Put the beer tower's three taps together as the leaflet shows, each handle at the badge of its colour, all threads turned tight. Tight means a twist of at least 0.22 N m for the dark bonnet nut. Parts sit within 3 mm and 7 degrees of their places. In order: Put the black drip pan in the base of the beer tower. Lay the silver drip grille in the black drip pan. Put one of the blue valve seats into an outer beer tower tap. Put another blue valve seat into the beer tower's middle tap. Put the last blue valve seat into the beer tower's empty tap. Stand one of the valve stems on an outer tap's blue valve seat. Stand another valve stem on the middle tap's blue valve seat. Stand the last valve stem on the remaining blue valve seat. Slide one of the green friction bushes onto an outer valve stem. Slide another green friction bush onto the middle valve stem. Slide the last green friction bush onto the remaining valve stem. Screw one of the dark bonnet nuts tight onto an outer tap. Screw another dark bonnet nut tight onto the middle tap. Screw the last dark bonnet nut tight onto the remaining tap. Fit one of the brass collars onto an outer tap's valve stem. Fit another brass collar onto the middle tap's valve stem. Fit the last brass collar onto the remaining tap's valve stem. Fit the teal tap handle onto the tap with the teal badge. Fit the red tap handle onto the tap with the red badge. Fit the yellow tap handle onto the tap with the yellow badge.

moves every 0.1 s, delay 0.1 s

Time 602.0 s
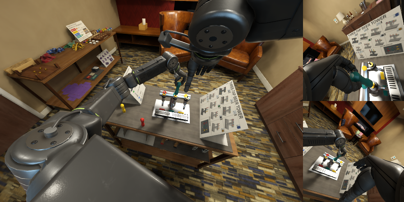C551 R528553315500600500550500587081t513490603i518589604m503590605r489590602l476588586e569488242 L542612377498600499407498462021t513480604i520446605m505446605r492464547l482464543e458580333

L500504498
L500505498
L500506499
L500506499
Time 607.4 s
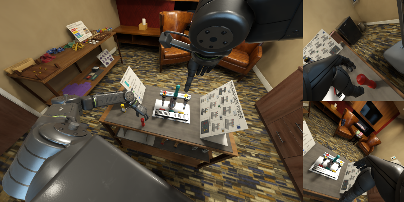C551 R529553315500600500550500587081t513490603i518589604m503590605r489590602l476588586e570488242 L480665345500600500408500539050t512492605i520429605m506429606r492466555l482468550e410589313

L501515498
L500512498
L500508498
hold
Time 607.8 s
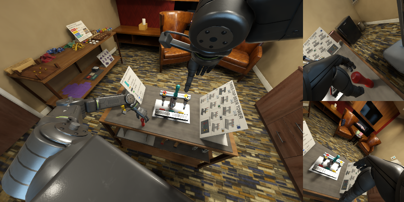C551 R529553315500600500550500587081t513490603i518589604m503590605r489590602l476588586e570488242 L480670345500600500408500539050t512492605i520429605m506429606r492466555l482468550e412592313

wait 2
Lt500497500i500503500m500503500
Lt500495500i500505500m500505500
Lm500505500
Lt500496500i500505500m500506500
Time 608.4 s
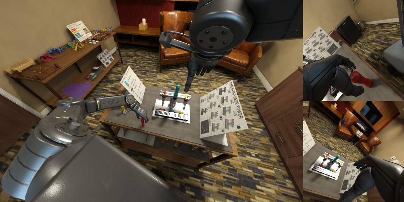C551 R529553315500600500550500587081t513490603i518589604m503590605r489590602l476588586e570488242 L480670345500600500408500539043t513489605i520433605m506433606r492466555l482468550e412592313

Lt500496500i500505500m500506500
Lt500496500i500505500m500506500
Lt500496500i500506500m500506500
Lt500496500i500506500m500506500
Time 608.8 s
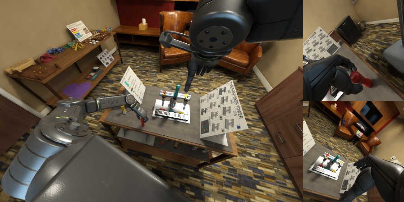C551 R529553315500600500550500587081t513490603i518589604m503590605r489590602l476588586e570488242 L480670345500600500408500539032t513484605i520439605m506440606r492466555l482468550e412592313

Lt500496500i500506500m500506500
Lt500495500i500506500m500506500
Lt500500499i500506500m500501500
Lt500495499i500502499m499503498
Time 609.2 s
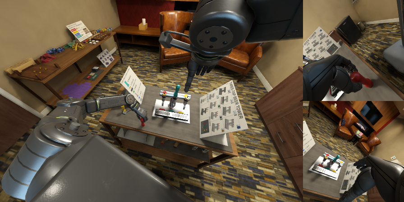C551 R529553315500600500550500587081t513490603i518589604m503590605r489590602l476588586e570488242 L480670345500600500408500539024t513482605i520445606m506446606r492466555l482468550e412592313

Lt501487497i499504498m499506497r500499498l500499499
Lt502480495i499507497m499508496r500500497l501500498
L501497499t502480495m500508497l501500498
L501486499500499500500i498509497m500509497r500500498l501500498
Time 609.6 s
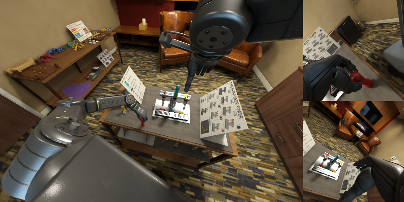C551 R529553315500600500550500587081t513490603i518589604m503590605r489590602l476588586e570488242 L480670345500600500408500539022t513480604i520446605m505446605r492466553l483467549e412592313

L502473501500498500500t501482495r500500498l500500498
L508458506500494500500r500500498l500500498
L516448512500489500500r500500498l500500498
L523442518500485500500
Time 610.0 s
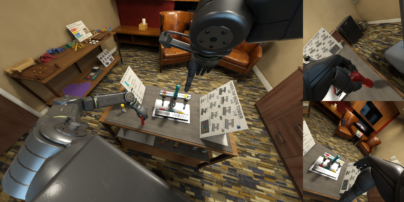C551 R529553315500600500550500587081t513490603i518589604m503590605r489590602l476588586e570488242 L482660347500600500406500535021t513480604i520446605m505446605r492466551l483467546e409586314

L528442523500482500500r499500498l500500498e505482514
L531443526500481500500
L533445529500479500500
L535446530500479500500r500499499l500499499
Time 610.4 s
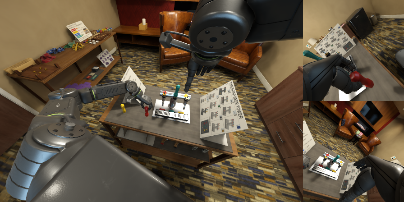C551 R529553315500600500550500587081t513490603i518589604m503590605r489590602l476588586e570488242 L492639356499600500401499513021t513480604i520446605m505446605r492467549l482467544e411580319

L536447530500478499500
L537449531501478499500
L538450532501479500500
L539452533501480500500r500499499l500499499
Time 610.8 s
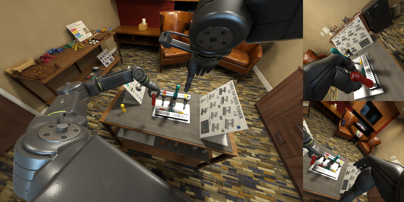C551 R529553315500600500550500587081t513490603i518589604m503590605r489590602l476588586e569488242 L505621367500600500401500486021t513480604i519446605m505446605r492466548l482466543e422578326

L540455534501482500500
L536466530501486500500
L530479524501490500500
L518498514501494500500
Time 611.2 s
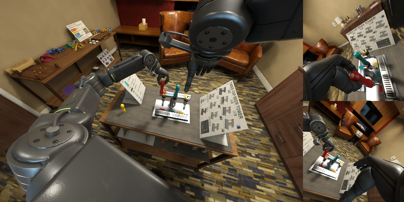C551 R529553315500600500550500587081t513490603i518589604m503590605r489590602l476588586e569488242 L518606379499600500406499466021t513480604i519446605m505446605r492465547l482465543e437575333

L508511506
L502513501
L500507498
hold
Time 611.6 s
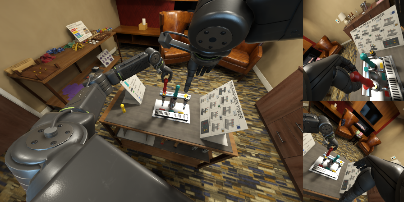C551 R528553315500600500550500587081t513490603i518589604m503590605r489590602l476588586e569488242 L521609382500600500407500462021t513480604i519446605m505446605r492465547l482465543e439576333

hold
hold
hold
hold
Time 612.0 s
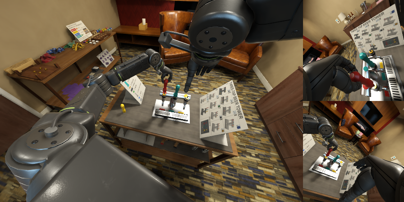C551 R529553315500600500550500587081t513490603i518589604m503590605r489590602l476588586e569488242 L521609382500600500407500462021t513480604i519446605m505446605r492465547l482465543e439576333

L501499499
L501500499
L502502499
L501504499
L501505498
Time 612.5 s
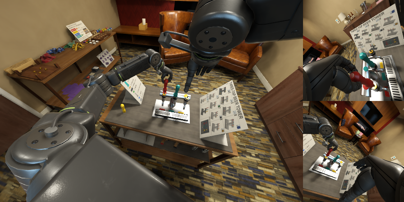C551 R529553315500600500550500587081t513490603i518589604m503590605r489590602l476588586e569488242 L522610383500600500407500462021t513480604i519446605m505446605r492465547l482465543e440577333

L500504498
L500503498t500482495r500499500
L500502498
L500502498
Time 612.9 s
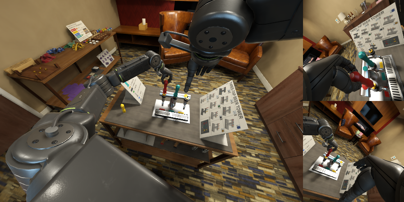C551 R529553315500600500550500587081t513490603i518589604m503590605r489590602l476588586e569488242 L522612383500600500407500462021t512480604i519446605m505446606r492464547l482465543e440578332

L501502498
L501503498
L500505498
L500506498
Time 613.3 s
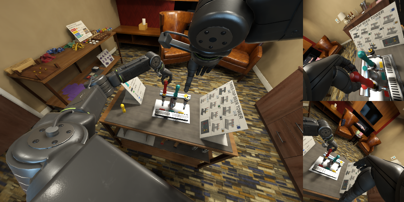C551 R529553315500600500550500587081t513490603i518589604m503590605r489590602l476588586e569488242 L522613383500600500407500462021t512480604i519446605m505446606r492464547l482465543e440578332

L500506499
L500505498
L501505498
L501505498
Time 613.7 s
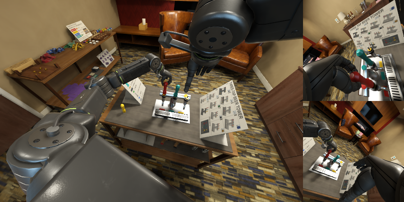C551 R529553315500600500550500587081t513490603i518589604m503590605r489590602l476588586e569488242 L522616383500600500407500462021t512480604i519446605m505446606r492464547l482465543e440579332

L501505498e502499501
hold
hold
hold
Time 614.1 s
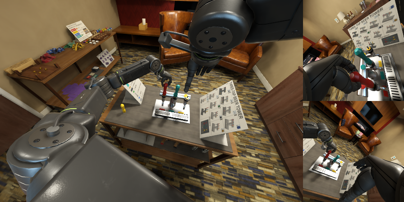C551 R529553315500600500550500587081t513490603i518589604m503590605r489590602l476588586e569488242 L522617383500600500407500462021t511480604i519446605m505446606r492464547l482465543e440579332

Lt502486497i499507498m500507497
Lt500495499i500502499m500502499
Lt500501500i500499500m500499500
Lt500501500i500499500m500499500
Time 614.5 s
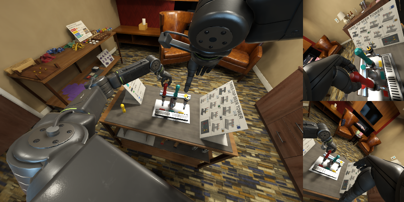C551 R529553315500600500550500587081t513490603i518589604m503590605r489590602l476588586e569488242 L522617383500600500407500462024t512481604i520445605m505445606r492464547l482465543e440579332

Lt500502500i500498500m500498500
Lt500502500i500498500m500498500
Lt500505500i500494500m500493500r500501501l500500501
Lt501509500i500489500m500488500r500501504l501502502
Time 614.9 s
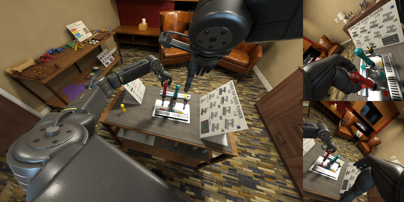C551 R529553315500600500550500587081t513490603i518589604m503590605r489590602l476588586e569488242 L522617383500600500407500462030t511484604i520442605m505442606r492464547l482465543e440579332

Lt501509500i500488500m500488499r500501503l500501503
Lt501505500r500501505
Lr500501504l500500505
Lr500501504
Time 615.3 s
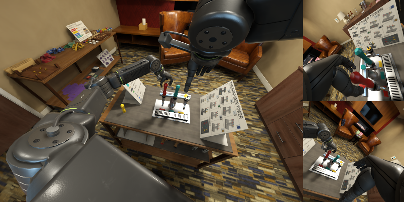C551 R529553315500600500550500587081t513490603i518589604m503590605r489590602l476588586e569488242 L522617383500600500407500462049t512492605i520430605m505430605r492466553l482467546e440579332

L500497498
L500486498
L499473499
L493463498
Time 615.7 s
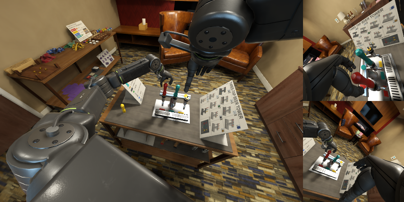C551 R529553315500600500550500587081t513490603i518589604m503590605r489590602l476588586e569488242 L522613383500600501407500462050t513492605i520430605m505430605r492466555l482467549e439577332

L484460497499501500500
L465468496499503500500
L447479496500504500500
L433493496500504500500
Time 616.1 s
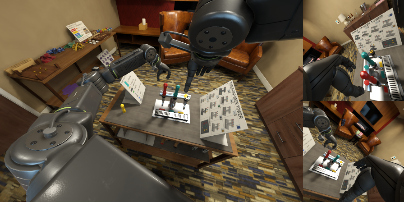C551 R528553315500600500550500587081t513490603i518589604m503590605r489590602l476588586e569488242 L511602382500600500406500465050t513492605i520430605m505430605r492466555l482467549e430573331

L428504495500505500500
L427514494499505501500
L428520494499506501500
L430525495499506501500
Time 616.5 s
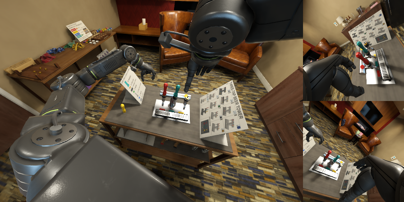C551 R529553315500600500550500587081t513490603i518589604m503590605r489590602l476588586e570488242 L485606381500600500404500470050t513492605i520430605m505430605r492466555l482467549e412571323

L432529495499506500500
L434534495499506500500e470487477
L436538495500506500500e477490481
L439543496500505500500e484495485
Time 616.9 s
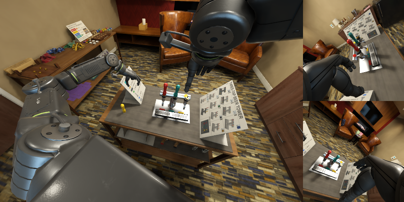C551 R529553315500600500550500587081t513490603i518589604m503590605r489590602l476588586e570488242 L461618380500600500402500478050t513492605i520430605m505430605r492466555l482467549e400567314

L444548496500505501500
L451554496500505501500
L458558496500505501500
L468563496500504501500
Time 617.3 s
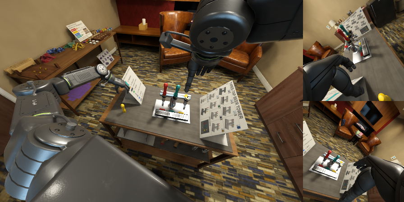C551 R529553315500600500550500587081t513490603i518589604m503590605r489590602l476588586e570488242 L442637379500600500401500484050t513492605i520430605m505430605r492466555l482467549e398570311

L478564496500504501500
L488555496
L495542497
L500523498
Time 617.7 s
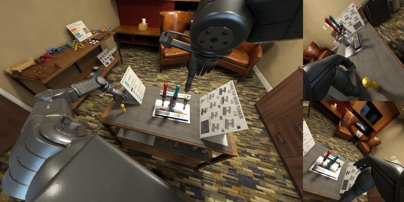C551 R529553315500600500550500587081t513490603i518589604m503590605r489590602l476588586e570488242 L436657378500600499401500488050t513492605i520430605m505430605r492466555l482467549e404581312

L501510498
L501501498
hold
hold
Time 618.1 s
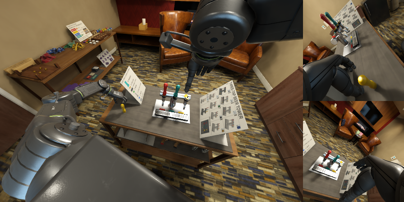C551 R529553315500600500550500587081t513490603i518589604m503590605r489590602l476588586e570488242 L436660378499600499401499488050t513492605i520430605m505430605r492466555l482467549e405583313

L501507499
L502515499501500499500
L503520499
L502519499
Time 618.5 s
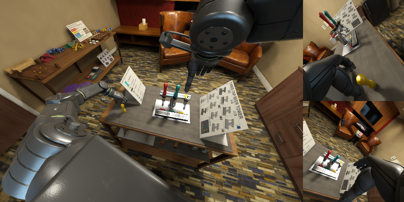C551 R529553315500600500550500587081t513490603i518589604m503590605r489590602l476588586e570488242 L436665379500600500401500488050t513492605i520430605m505430605r492466555l482467549e408586313

L502516499
L501513498
hold
L500503498
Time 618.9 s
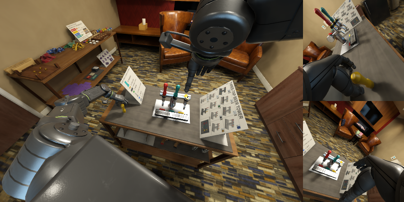C551 R529553315500600500550500587081t513490603i518589604m503590605r489590602l476588586e570488242 L437670379501600500401501488050t513492605i520430605m505430605r492466555l482467549e412590314

hold
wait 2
Lt500495500i500505500m500505500
hold
Lt500495500i500505500m500505500
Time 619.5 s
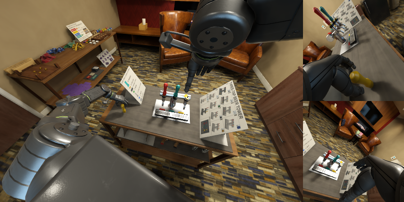C551 R529553315500600500550500587081t513490603i518589604m503590605r489590602l476588586e570488242 L437670379500600500401500488045t513490605i520432605m505432605r492466555l482467549e413590314

Lt500496500i500505500m500505500
Lt500496500i500505500m500505500
Lt500496500i500505500m500504500
Lt500496500i500505500m500504500
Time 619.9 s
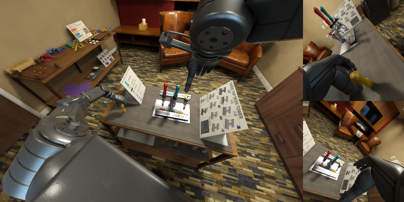C551 R529553315500600500550500587081t513490603i518589604m503590605r489590602l476588586e570488242 L436670379500600500401500488034t513485605i520438605m505438605r492466555l482467549e412590314

Lt500496500i500505500m500504500
Lt500496500i500505500m500504500
Lt500495500i500505500m500504500
Lt499500500i500500499m500504500
